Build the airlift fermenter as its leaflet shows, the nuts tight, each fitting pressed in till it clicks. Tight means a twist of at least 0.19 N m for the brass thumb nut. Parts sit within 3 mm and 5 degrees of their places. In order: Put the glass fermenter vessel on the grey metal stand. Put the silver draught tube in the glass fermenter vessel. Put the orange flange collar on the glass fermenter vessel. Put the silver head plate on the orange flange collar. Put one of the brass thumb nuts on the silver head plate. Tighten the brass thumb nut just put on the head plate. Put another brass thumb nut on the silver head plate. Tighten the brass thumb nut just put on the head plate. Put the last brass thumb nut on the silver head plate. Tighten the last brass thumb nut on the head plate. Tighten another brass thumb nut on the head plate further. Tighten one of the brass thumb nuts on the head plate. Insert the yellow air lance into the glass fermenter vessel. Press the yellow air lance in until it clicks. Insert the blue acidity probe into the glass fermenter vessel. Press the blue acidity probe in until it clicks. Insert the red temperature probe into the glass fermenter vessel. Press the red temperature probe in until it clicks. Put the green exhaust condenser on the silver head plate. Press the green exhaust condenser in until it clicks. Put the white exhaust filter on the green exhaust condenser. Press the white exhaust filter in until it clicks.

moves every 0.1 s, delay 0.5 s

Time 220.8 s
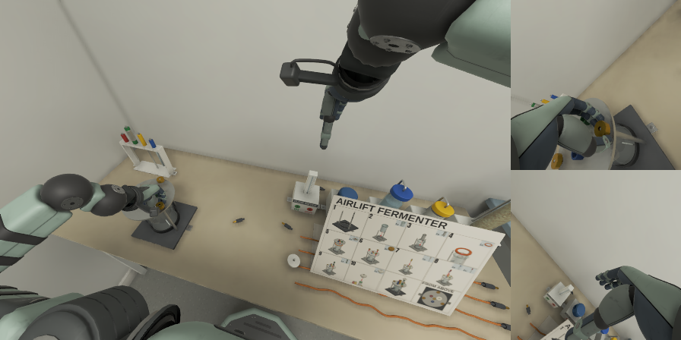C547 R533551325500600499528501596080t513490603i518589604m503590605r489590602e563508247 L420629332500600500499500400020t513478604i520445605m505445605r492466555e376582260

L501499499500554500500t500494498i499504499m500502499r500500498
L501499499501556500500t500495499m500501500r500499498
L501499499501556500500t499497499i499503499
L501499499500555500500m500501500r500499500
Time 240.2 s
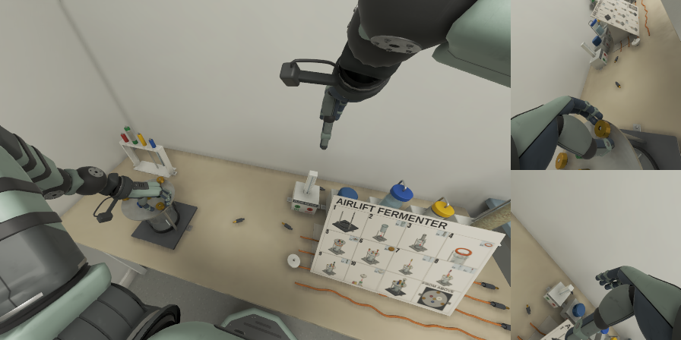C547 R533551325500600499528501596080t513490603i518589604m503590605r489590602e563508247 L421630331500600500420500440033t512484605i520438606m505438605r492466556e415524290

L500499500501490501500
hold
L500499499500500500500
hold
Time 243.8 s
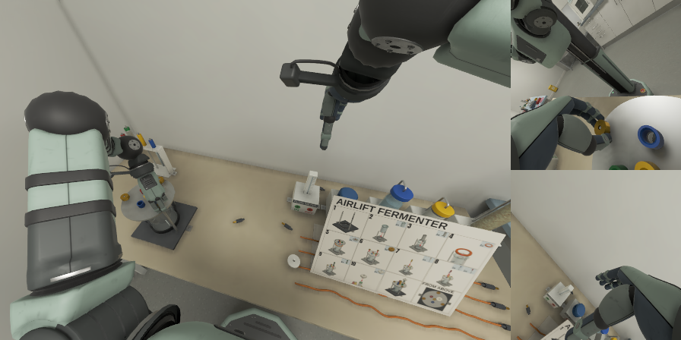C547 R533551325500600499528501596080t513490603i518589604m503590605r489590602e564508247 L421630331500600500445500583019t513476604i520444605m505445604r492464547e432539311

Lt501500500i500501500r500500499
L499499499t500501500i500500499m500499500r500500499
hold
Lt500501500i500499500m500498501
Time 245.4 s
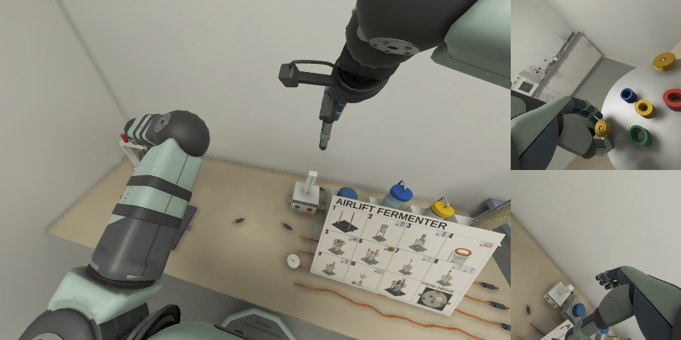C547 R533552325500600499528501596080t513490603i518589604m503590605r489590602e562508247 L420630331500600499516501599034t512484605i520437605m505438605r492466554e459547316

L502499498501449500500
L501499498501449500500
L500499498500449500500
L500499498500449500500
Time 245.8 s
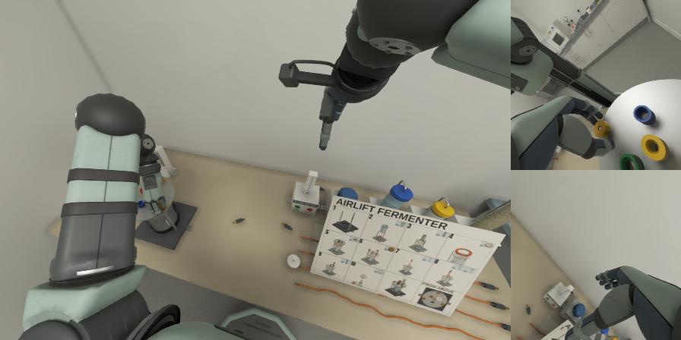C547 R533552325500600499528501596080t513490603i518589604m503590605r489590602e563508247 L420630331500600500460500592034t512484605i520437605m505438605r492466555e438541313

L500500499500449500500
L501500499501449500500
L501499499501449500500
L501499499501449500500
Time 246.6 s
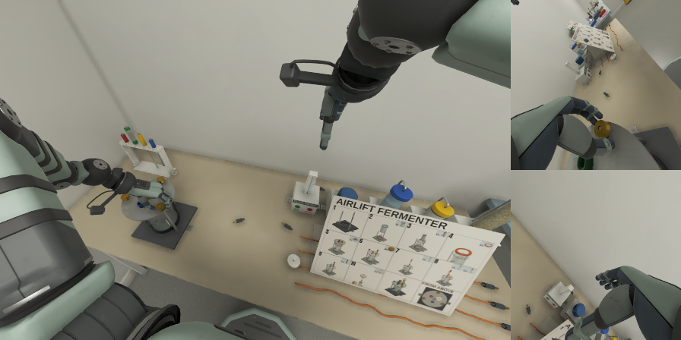C547 R533551325500600499528501596080t513490603i518589604m503590605r489590602e563508247 L421631331500600500405500468034t512484605i520437605m505438605r492466555e415527293

L500499499501467500500
L500499499501480500500
hold
hold
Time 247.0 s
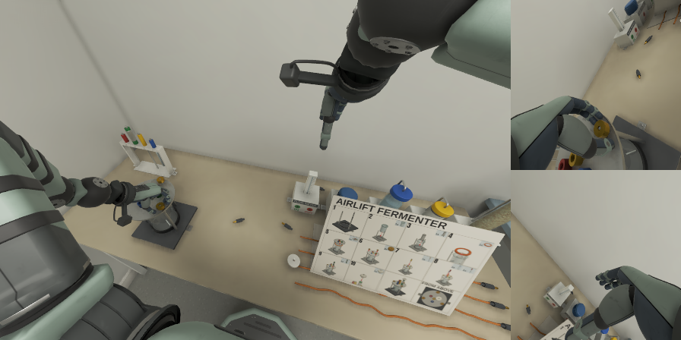C547 R533551325500600499528501596080t513490603i518589604m503590605r489590602e563508248 L421631331501600499452500412034t512484605i520437605m505438605r492466555e420520290

hold
hold
hold
Lt500497500i500502500m500501500
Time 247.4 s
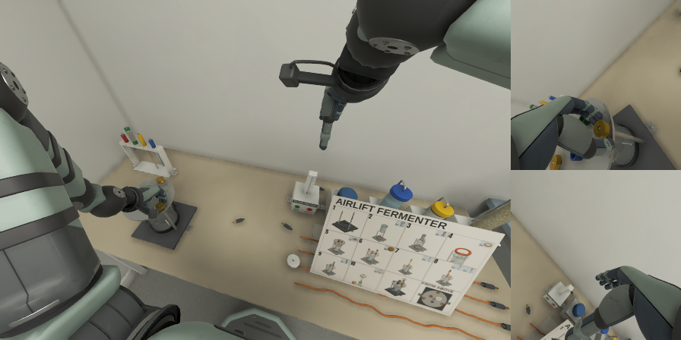C547 R533552325500600499528501596080t513490603i518589604m503590605r489590602e563508247 L420631331500600500498500400034t512484605i520437605m505438605r492466555e430517291

Lt500494500i500505500m500505500
Lt500494500i500505500
Li500505500m500505500
Lt500497499i499501500m501500500
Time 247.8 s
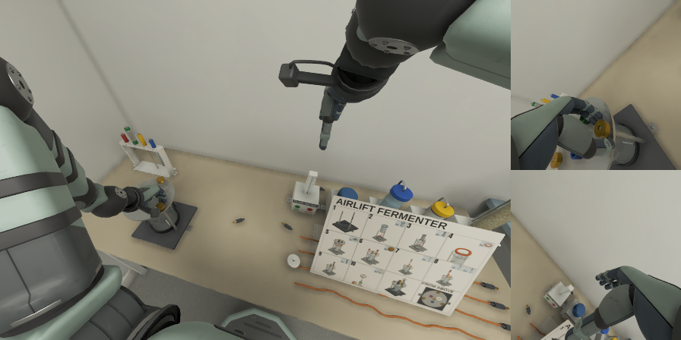C547 R533552325500600499528501596080t513490603i518589604m503590605r489590602e563508247 L421631331500600500499500400034t512484605i520437605m505438605r492466555e431517291

Lt501491498i499503499m500502499r500500498
Lt501484495i499506498m500505498
Lt502481494i499508498m500507497r500500497
L501498500500502500500
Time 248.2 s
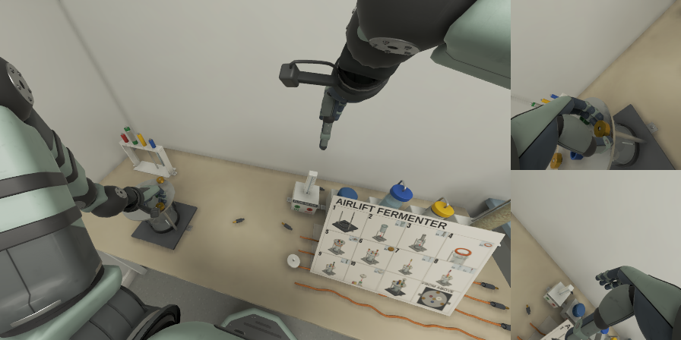C547 R533552325500600499528501596080t513490603i518589604m503590605r489590602e563508247 L421631331500600500499500400025t512480605i520441605m505441605r492466555e430517291

L501498500500512500500t501482494i499508498m500507498r500500498
L501498500500525500500r500500498
L500498500500538500500t501481494i499508498r500500498
L501498500501547500500t501482494r500500498
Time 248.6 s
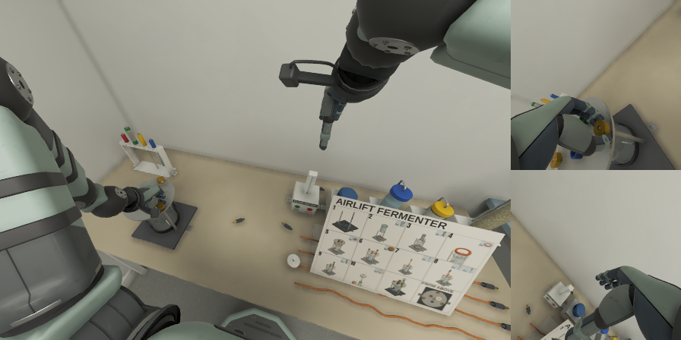C547 R533552325500600499528501596080t513490603i518589604m503590605r489590602e563508248 L421631331500600500499500400020t513477604i520444605m505444604r492466554e430517292

L501498500501552500500t501484495i499506498m500505498r500500498
L501498500500553500500t500488497i500505499m500504499r500499498
L501498500500552500500t500491497i500503499m500502499r500499498
L501498499500552500500t499492498i500502499
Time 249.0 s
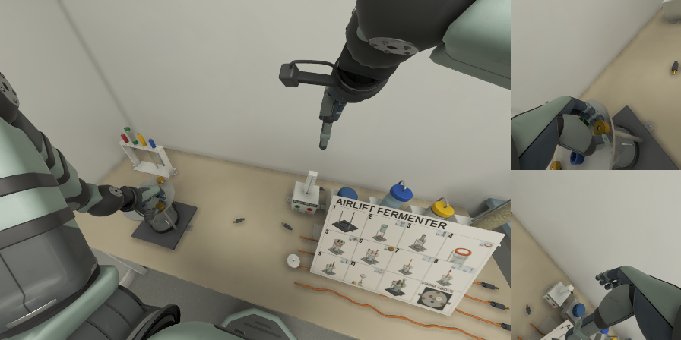C547 R533552325500600499528501596080t513490603i518589604m503590605r489590602e563508247 L421631331500600499482499402018t513476604i519445605m505445604r492466551e425518290

L502498499500553500500t499494499m500501500r500499499
L502497499500553500500t499492498r500499500
L501498499500552500500t500487497i499505499m500504499
L501498499500552500500t500484495i499506499m499505498
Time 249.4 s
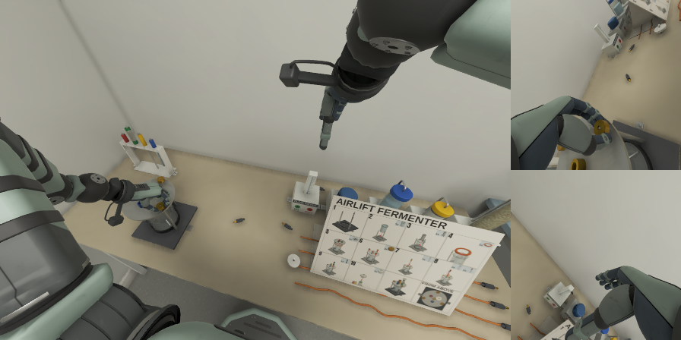C547 R533551325500600499528501596080t513490603i518589604m503590605r489590602e564508248 L421631332500600500423500436018t513476604i520445605m505445604r492466549e417524291

L501498498500552500500t500486496
L501498498500551500500t499491497i499505499m500504498r500499499
L502498498500551500500t499492498i500504499m500503499
L501498498500551501500t499495499i500502500m500502500
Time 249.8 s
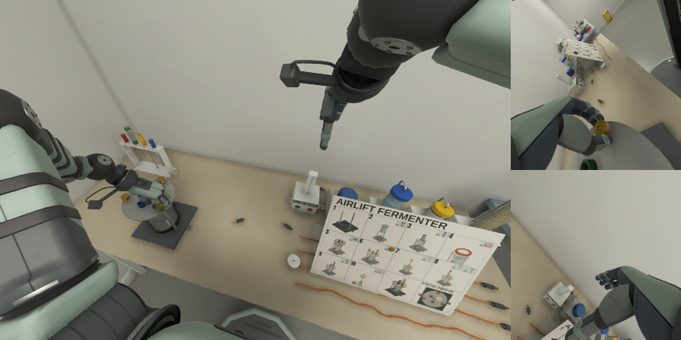C547 R533552325500600499528501596080t513490603i518589604m503590605r489590602e564508247 L421630331500600500400500505020t513477605i520445605m506444605r492465547e417531299

L501498498500551501500t499496499m500501500r500501501
L501498499500550500500r500501502
L501499499500543500500r500501503
L501499499500533500500t500497499i500502499
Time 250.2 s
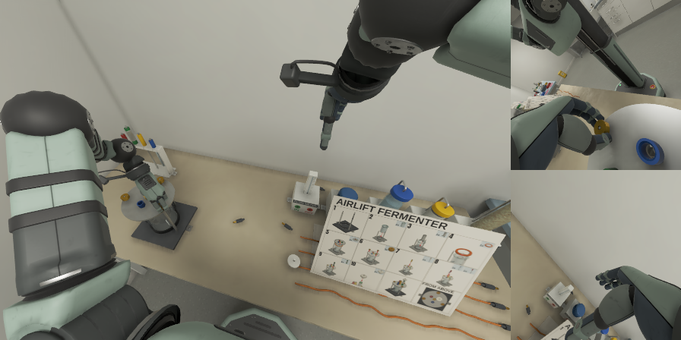C547 R533552325500600499528501596080t513490603i518589604m503590605r489590602e564508247 L421630331500600500430500571019t513476604i520444605m505445605r492464548e427538309

L500499499500519500500t500499500i500501500m500501500r500500499
L500499499t500501500i500501500m500499500
Lt500502500i499500500
L500499499500500500500i500499500m500498500
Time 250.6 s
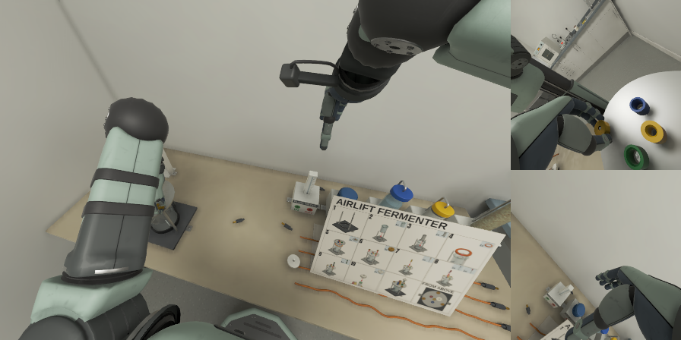C547 R533552325500600499528501596080t513490603i518589604m503590605r489590602e563508247 L420630331500600500496500600020t513477604i520444606m505444605r492464548e453545316

L500499499t500502500
Lt500503500i500497500m500496500
Lt500506500i500495500m500495500r500500502
Lt500505500r500501504
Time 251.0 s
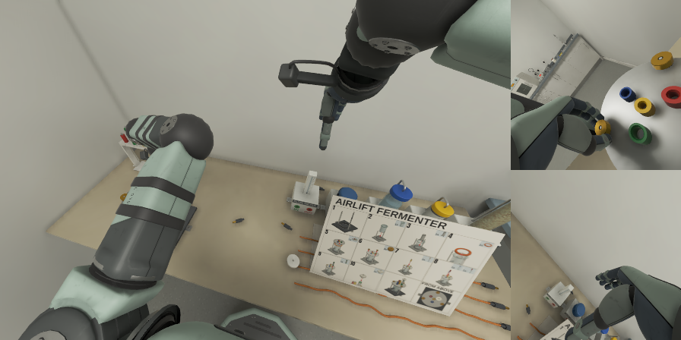C547 R533551325500600499528501596080t513490603i518589604m503590605r489590602e563508247 L420630331500600500527500596021t513477604i520443606m505444605r492465548e468551316

Lt500503500r500501505
Li500500499r500501504
Lr500501503
L501499498501498500500r500500502
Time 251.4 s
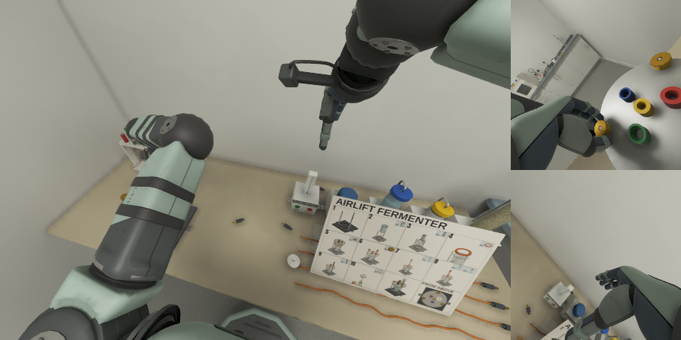C547 R533552325500600499528501596080t513490603i518589604m503590605r489590602e563508247 L420630331500600499527501596025t512479604i520441606m505441605r492465548e468551316

L501500498501488500500r500500502
L500500498500475500500e454481501
L499500498500462500500
L498499499500454500500
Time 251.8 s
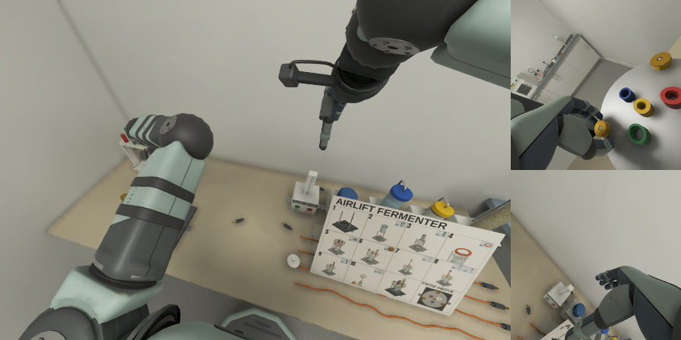C547 R533552325500600499528501596080t513490603i518589604m503590605r489590602e563508247 L420630331500600499527501596033t512484604i520437606m505437605r492466553e468551316

L499499498500449500500e423481484
L501499498500449500500
L502499497501449500500
L502499498501449500500
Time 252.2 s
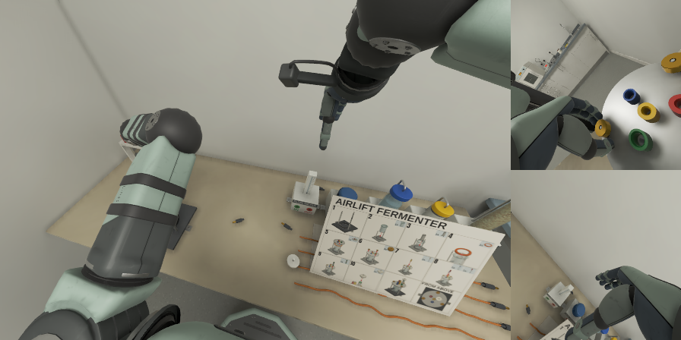C547 R533551325500600499528501596080t513490603i518589604m503590605r489590602e562508247 L420630331500600500510500600033t512484604i520438605m505437605r492466555e459547316

L502499498500448500500
L501499498500448500500
L500500498500449500500
L500500499501449500500
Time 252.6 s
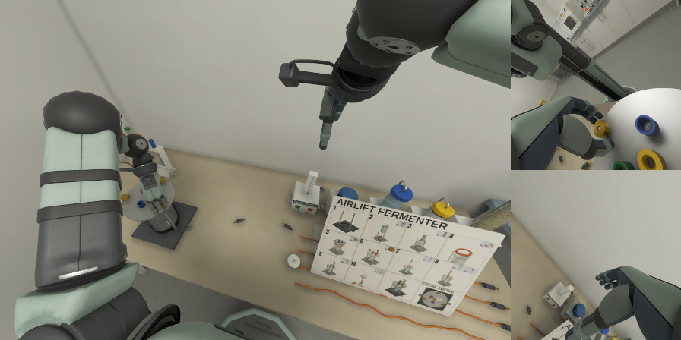C547 R533551325500600499528501596080t513490603i518589604m503590605r489590602e564508247 L421630331500600500437500577033t512484604i520438605m505437605r492466556e427537308

L501499499501449500500
L501499499500449500500
L501499499500449500500e506484486
L500499499501450500500
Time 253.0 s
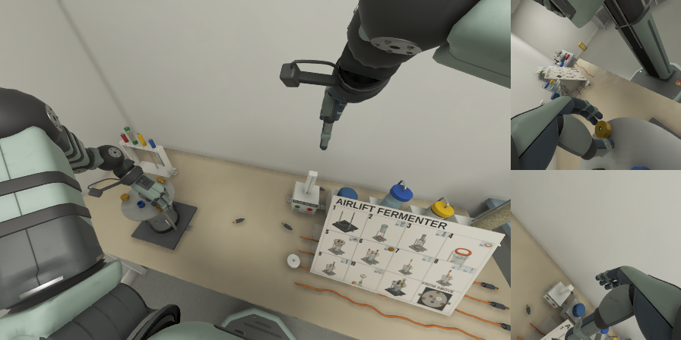C547 R533552325500600499528501596080t513490603i518589604m503590605r489590602e563508247 L421630331500600500403500523033t512484604i520438605m505437605r492466556e417533300

L500499500501449501500e522486498
L500499500500450501500
L501499500500457500500
L501499500501467500500
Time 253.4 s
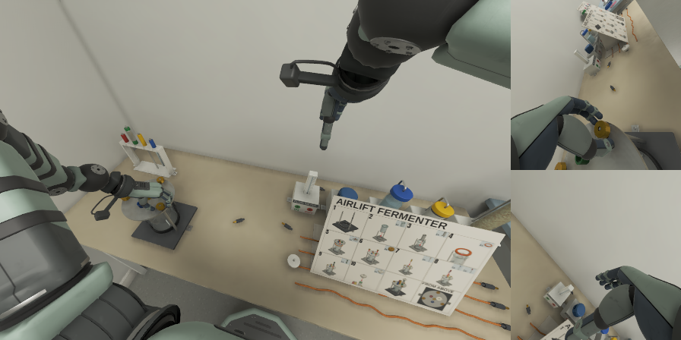C547 R533552325500600499528501596080t513490603i518589604m503590605r489590602e563508247 L421631331500600500413500451033t512484604i520438605m505437605r492466556e414525291

L500499499501481500500
hold
hold
hold
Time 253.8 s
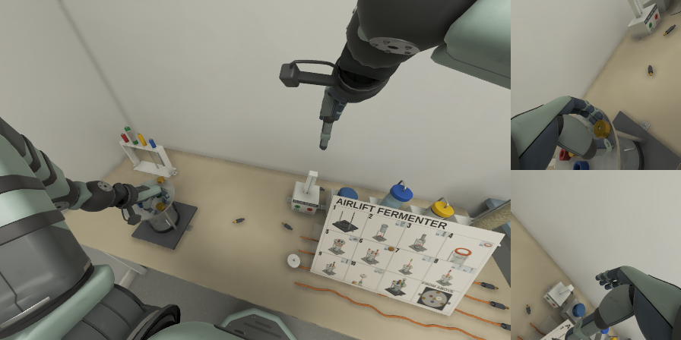C547 R533552325500600499528501596080t513490603i518589604m503590605r489590602e563508248 L421631331500600499468499405033t512484604i520438605m505437605r492466556e423519289

hold
hold
Lt500498500i500501500m500502500
Lt500495500i500504500m500505500
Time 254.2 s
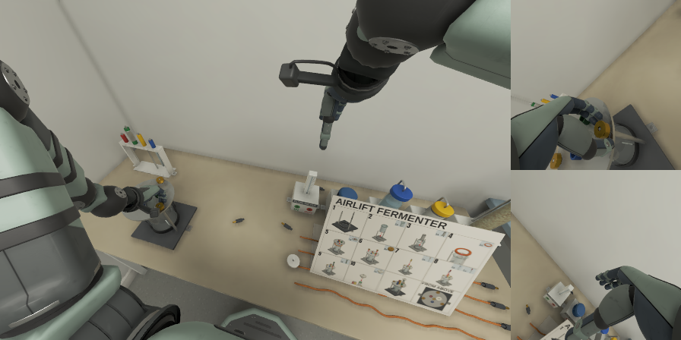C547 R533552325500600499528501596080t513490603i518589604m503590605r489590602e563508247 L420631331500600500499500400033t512484604i520438605m505437605r492466556e430517291

Lm500505500
Lt500496500i500504500m500505500
Lt500501500i500499500m500501500
L501499499t501495499i500501500m500502499r500500499
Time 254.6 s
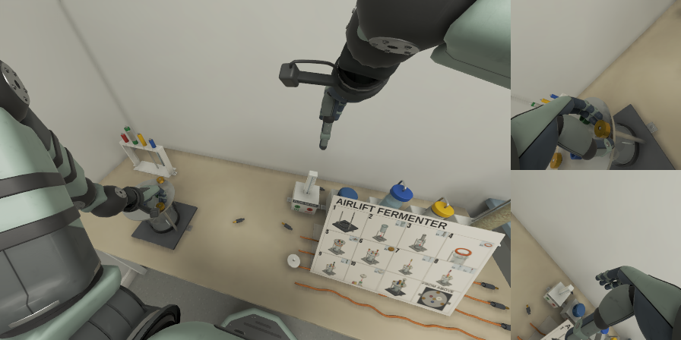C547 R533551325500600499528501596080t513490603i518589604m503590605r489590602e563508247 L421631331500600500499500400033t512484604i520438605m505437605r492466556e430517291

Lt501487497i499505499m500506498r500500497
Lt502481495i499509498m500509497
Lt502482494i499508498
Lt502482494i499507498m500508497r500500498
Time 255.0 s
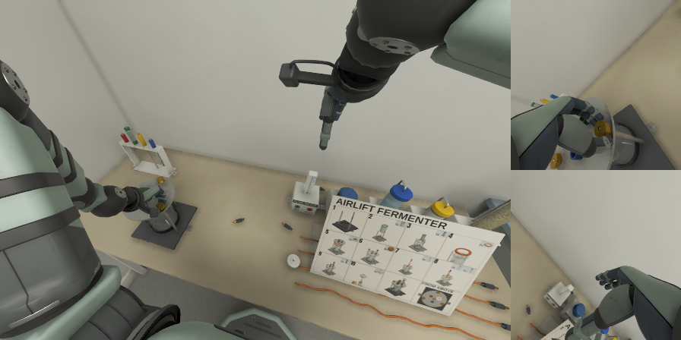C547 R533551325500600499528501596080t513490603i518589604m503590605r489590602e563508247 L421631331500600500498500400024t512479604i520442605m505443605r492466556e430517291

L501499500500502500500t502482494i499507498r500500498
L501499500500512500500m500508497r500500498
L501499500500524500500r500500498
L501499500500538500500t502484496i499506499m500507498r500500498
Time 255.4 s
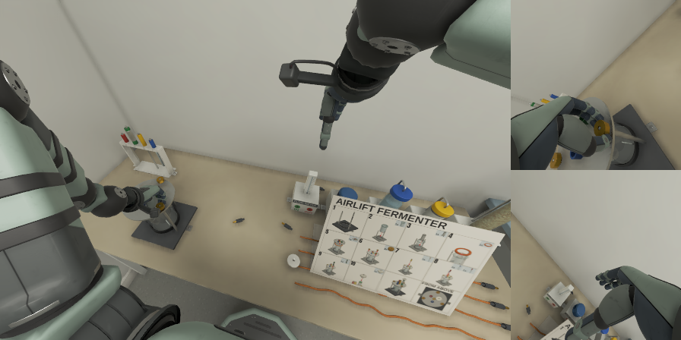C547 R533551325500600499528501596080t513490603i518589604m503590605r489590602e563508248 L421631331500600500498500400018t512477604i520445604m505446605r492466553e430517291

L502499499500547500500t501486496i499505499m500506498r500500498
L502499499501551500500t500488496m500505498r500499498
L502499499500552500500t500491498i500503500m500503499
L502498499500552500500t499494499i500501500m500501500
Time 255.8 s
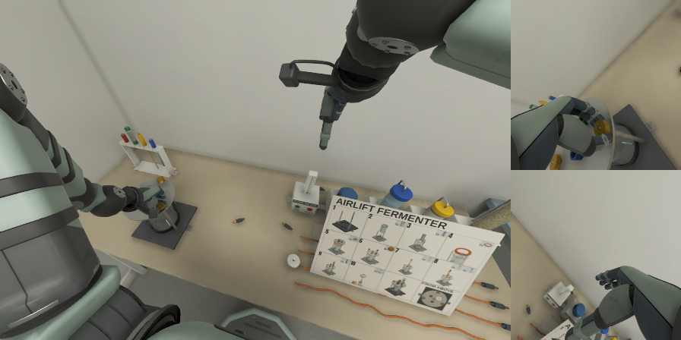C547 R533552325500600499528501596080t513490603i518589604m503590605r489590602e563508248 L420631331500600500492500400018t513476604i520445604m505446604r492466551e428518291

L502498498500552500500t499496499r500499500
L501499498500551500500t499496499i500500499m500500499
L501499498499551500500t499496499r500500502
L501499498499551500500t499497499
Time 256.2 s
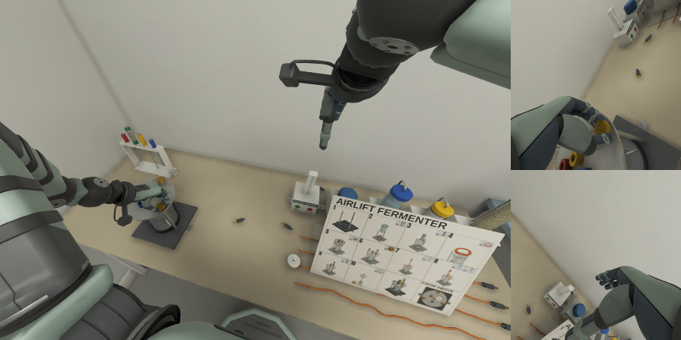C547 R533551325500600499528501596080t513490603i518589604m503590605r489590602e564508248 L421631332500600500436500423018t514477604i519445605m505447605r492466548e418522290

L501499498500551500500t499493499i500503500m500502500
L501499498500551500500t500489497i500505499m500504499
L501499498500551500500t500487497i500506499m500506499r500500499
L501499498500551501500i499506499m500506498r500499498
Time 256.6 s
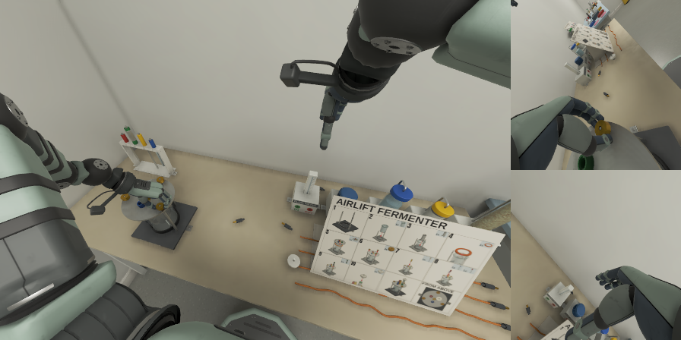C547 R533552325500600499528501596080t513490603i518589604m503590605r489590602e564508247 L421630331500600501401500487020t513478604i519444605m505446605r492464548e416529297

L500499498500551501500t500490497m500505498
L500499498500551501500t500493498i499504499m500504499r500499498
L500499498499550500500t500495498i500503499m500503499r500500499
L501499499500543500500t500496499i500502499m500502499r500501500
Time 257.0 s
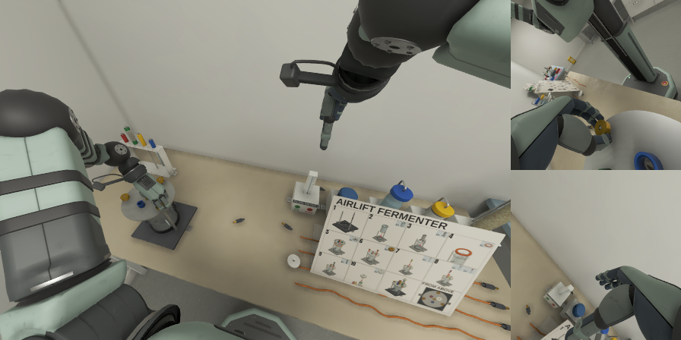C547 R533551325500600499528501596080t513490603i518589604m503590605r489590602e563508247 L421630331500600500424500565018t513476604i520444605m505446605r492465550e427538309

L501499499500534500500t500497500i500501500m500501500r500501501
L500498499500520500500t500499500i500501500r500500501
Lt499500500i500501500m500501500r500499500
Lt500501500i499500500m500499500
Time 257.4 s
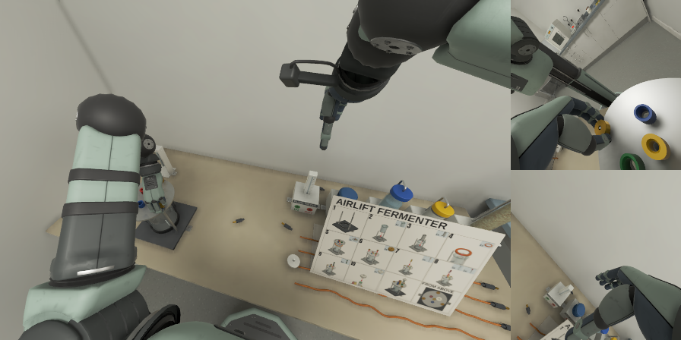C547 R533552325500600499528501596080t513490603i518589604m503590605r489590602e563508247 L420631331500600500478500598018t512476604i519444605m505446605r492464548e445542315

hold
Lt500501500i500499500m500498500
Lt500503500i500497500m500497500
Lt500505500i500494500m500493500r500501502
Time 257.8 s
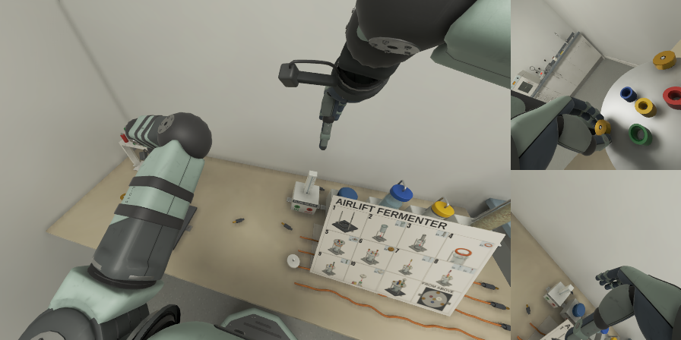C547 R533551325500600499528501596080t513490603i518589604m503590605r489590602e562508247 L420630331500600499527501596020t512477604i520443605m505445605r492465548e468551316

Lt500505500i500495500m500494499r500502505
Li501498500r500502506
Lm500499500
Lr500501503
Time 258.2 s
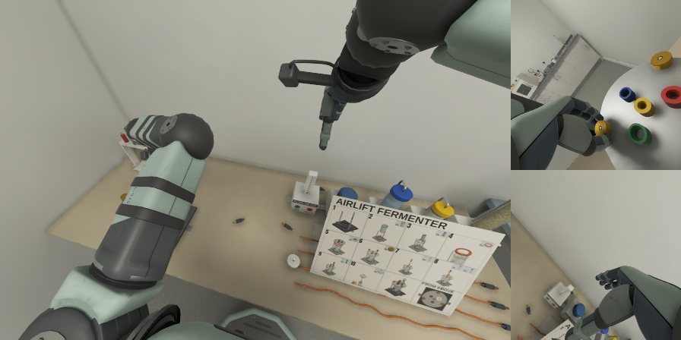C547 R533551325500600499528501596080t513490603i518589604m503590605r489590602e563508247 L420630331500600499527501596022t512478604i519442605m505444606r492464548e468551316

L501499499501498500500r500500502
L501500499501488500500
L500500498500475500500
L499500498500462500500
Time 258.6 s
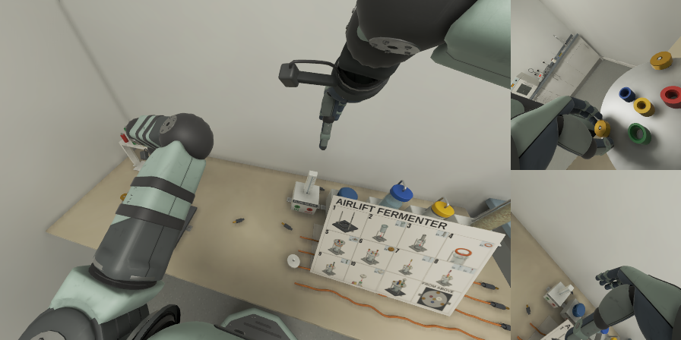C547 R533551325500600499528501596080t513490603i518589604m503590605r489590602e563508247 L420630331500600499527501596033t512483604i520437605m505437605r492466552e468551316

L499499498500454500500
L499499498500449500500
L500499498500448500500
L502499498500449500500
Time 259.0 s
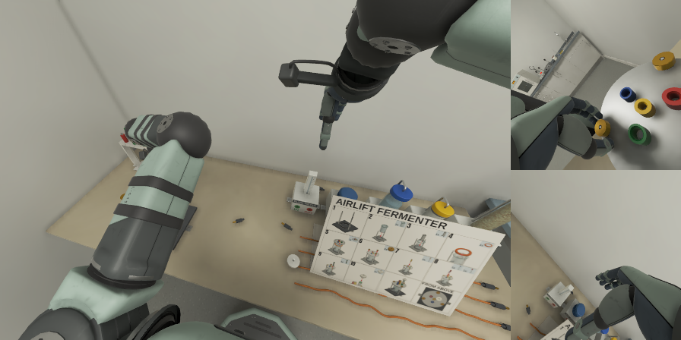C547 R533552325500600499528501596080t513490603i518589604m503590605r489590602e562508247 L420630331500600500516500599033t512483604i520437605m505437605r492466555e460548316

L503499498501449500500
L502499498501449500500
L501499498500448500500
L500499499500449500500
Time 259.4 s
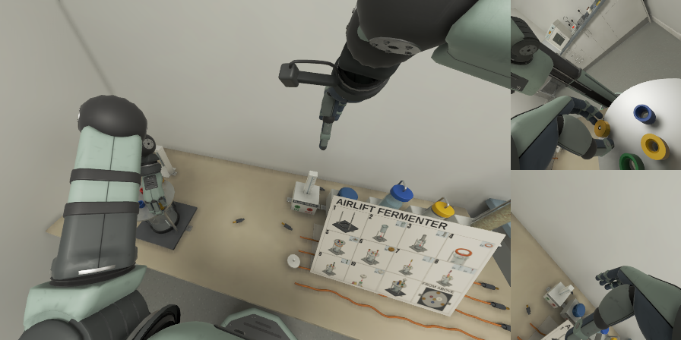C547 R533551325500600499528501596080t513490603i518589604m503590605r489590602e563508247 L420631331500600500452500587033t512483604i520437605m505437605r492466555e432540311

L500499499500449500500e487481476
L500499498501449500500
L501499498501449500500
L500499499500449500500
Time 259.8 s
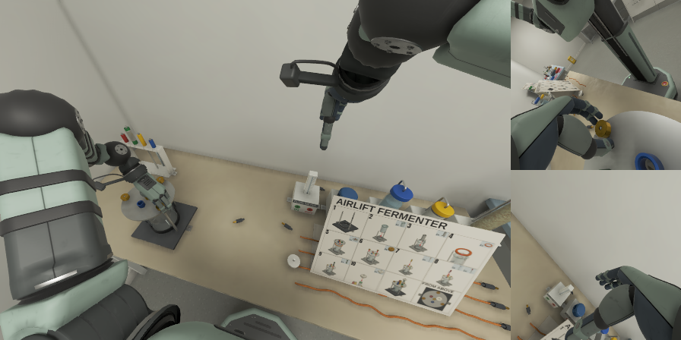C547 R533552325500600499528501596080t513490603i518589604m503590605r489590602e563508247 L421630331500600500409500541033t512483604i520437605m505437605r492466555e421535305

L500500500500449500500
L500500500501449501500
L500499499501451501500
L501498499501457500500
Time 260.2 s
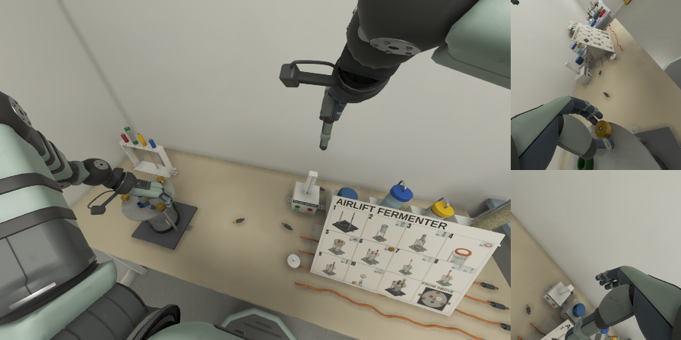C547 R533552325500600499528501596080t513490603i518589604m503590605r489590602e564508247 L421631331500600500409500459033t512483604i520437605m505437605r492466555e416526293

L501499500501467500500
L500499500500481500500
L500499499500493500500
hold
